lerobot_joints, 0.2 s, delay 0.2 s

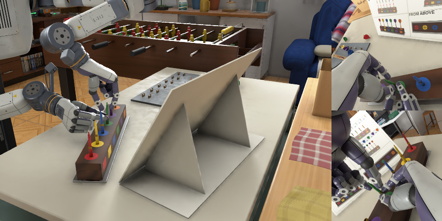R joints -7 -1 -54 106 -65 -48 138, 438 128 73, 62 73 -28, 76 -65 0, 0, tips 15 37 124, 16 54 126, 7 44 66, -9 40 58, -21 40 53. L joints 91 27 -110 121 63 -107 153, 444 137 108, 2 1 -100, -54 -84 -2, 4, tips 15 -33 124, 16 -61 125, 6 -43 74, -10 -40 66, -22 -40 59. Torso joints 656. Base. Camera 1098 -397 448, -58 71 -40, 78 63 0
{"right_j1.pos": -6.6, "right_j2.pos": -1.4, "right_j3.pos": -53.7, "right_j4.pos": 106.5, "right_j5.pos": -64.7, "right_j6.pos": -47.9, "right_j7.pos": 138.1, "right_grip.pos": 0, "right_thumb_x.pos": 14.8, "right_thumb_y.pos": 37.3, "right_thumb_z.pos": 124.1, "right_index_x.pos": 16.4, "right_index_y.pos": 53.6, "right_index_z.pos": 125.9, "right_middle_x.pos": 6.5, "right_middle_y.pos": 44.0, "right_middle_z.pos": 66.0, "right_ring_x.pos": -9.4, "right_ring_y.pos": 39.5, "right_ring_z.pos": 58.5, "right_little_x.pos": -21.1, "right_little_y.pos": 39.7, "right_little_z.pos": 53.2, "left_j1.pos": 91.2, "left_j2.pos": 26.8, "left_j3.pos": -109.5, "left_j4.pos": 121.2, "left_j5.pos": 63.3, "left_j6.pos": -107.0, "left_j7.pos": 152.8, "left_grip.pos": 4, "left_thumb_x.pos": 14.9, "left_thumb_y.pos": -33.0, "left_thumb_z.pos": 124.5, "left_index_x.pos": 15.7, "left_index_y.pos": -60.9, "left_index_z.pos": 125.1, "left_middle_x.pos": 6.1, "left_middle_y.pos": -43.5, "left_middle_z.pos": 74.3, "left_ring_x.pos": -9.8, "left_ring_y.pos": -40.1, "left_ring_z.pos": 65.7, "left_little_x.pos": -21.7, "left_little_y.pos": -39.5, "left_little_z.pos": 59.1, "t1.pos": 655.5, "forward.pos": 0.0, "left.pos": 0.0, "turn_left.pos": 0.0}

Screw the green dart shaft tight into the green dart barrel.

{"right_j1.pos": -6.6, "right_j2.pos": -1.2, "right_j3.pos": -53.6, "right_j4.pos": 106.4, "right_j5.pos": -64.7, "right_j6.pos": -47.7, "right_j7.pos": 138.4, "right_grip.pos": 0, "right_thumb_x.pos": 17.0, "right_thumb_y.pos": 44.5, "right_thumb_z.pos": 122.0, "right_index_x.pos": 17.5, "right_index_y.pos": 46.3, "right_index_z.pos": 123.8, "right_middle_x.pos": 6.6, "right_middle_y.pos": 45.0, "right_middle_z.pos": 63.7, "right_ring_x.pos": -10.4, "right_ring_y.pos": 40.5, "right_ring_z.pos": 56.7, "right_little_x.pos": -20.9, "right_little_y.pos": 40.1, "right_little_z.pos": 52.2, "left_j1.pos": 92.3, "left_j2.pos": 26.4, "left_j3.pos": -110.9, "left_j4.pos": 121.5, "left_j5.pos": 64.0, "left_j6.pos": -106.0, "left_j7.pos": 153.6, "left_grip.pos": 4, "left_thumb_x.pos": 15.3, "left_thumb_y.pos": -32.6, "left_thumb_z.pos": 124.6, "left_index_x.pos": 15.3, "left_index_y.pos": -61.3, "left_index_z.pos": 125.2, "left_middle_x.pos": 6.1, "left_middle_y.pos": -43.6, "left_middle_z.pos": 73.6, "left_ring_x.pos": -9.8, "left_ring_y.pos": -40.1, "left_ring_z.pos": 65.7, "left_little_x.pos": -21.2, "left_little_y.pos": -39.7, "left_little_z.pos": 58.8, "t1.pos": 656.5, "forward.pos": 0.0, "left.pos": 0.0, "turn_left.pos": 0.0}
